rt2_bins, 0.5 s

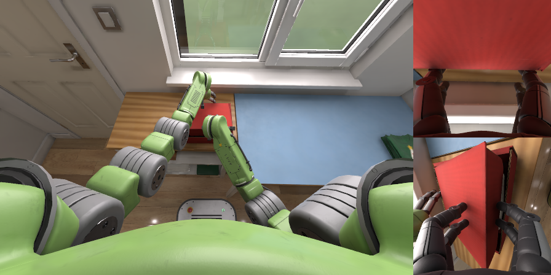R 501 -33 121, 51 -1 -86, -86 1 -51, 52, tips 18 -34 147, 18 34 147, -18 34 147, -18 -35 147. L 735 23 71, 41 1 -91, 1 100 1, 126, tips 19 74 146, 18 -74 147, -18 -74 146, -18 74 147. Base. Head 0 62. Camera 98 0 778, 47 0 -88, 0 -100 0

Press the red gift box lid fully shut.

0 126 128 120 128 118 128 155 128 128 128 128 128 127 128 128 128 128 128 128 128 128 128 128 128 128 0 128 128 128 128 128 128 128 128 128 128 128 128 128 128 128 128 128
